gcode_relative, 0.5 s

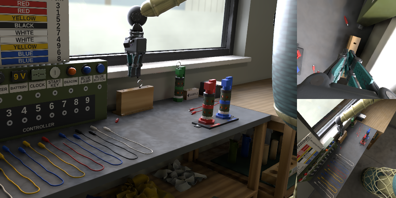R 840 -331 183, 1 0 -100, 99 -15 1, 2. Base. Camera 5 784 423, 54 -80 -24, -82 -57 5

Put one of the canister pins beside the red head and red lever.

G91 G1 X-109.9 Y-22.2 Z20.7 A0.0 B0.2 C-1.0 S0.0
